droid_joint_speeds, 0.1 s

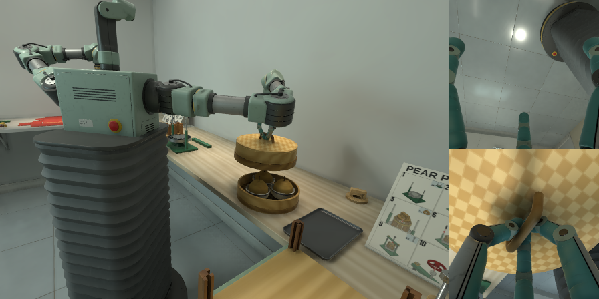R joints 101 104 -83 112 -137 136 1, 256 -571 259, 1 0 -100, -73 69 -1, 0, tips 0 -8 147, 7 3 146, -5 3 147. L joints 128 60 -105 120 -106 120 -72, 377 297 351, 0 0 -100, 0 -100 0, 142, tips 0 82 147, 71 -41 147, -71 -41 147. Torso joints 415. Base. Camera -705 -513 490, 94 13 -30, 15 -99 5

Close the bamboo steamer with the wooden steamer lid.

[-0.09, 0.45, -0.06, 0.10, 0.13, -0.27, -0.18, 1.00, 0.000, 0.000, 0.000, 0.000, 0.000, 0.000, 0.000, 0.000, 0.000, 0.00, -0.01, 0.00, -0.01, 0.00, 0.00, -0.01, 0.00, 0.000, 0.000, 0.000, 0.000, 0.000, 0.000, 0.000, 0.000, 0.000, -0.002, 0.000, 0.000, 0.00]
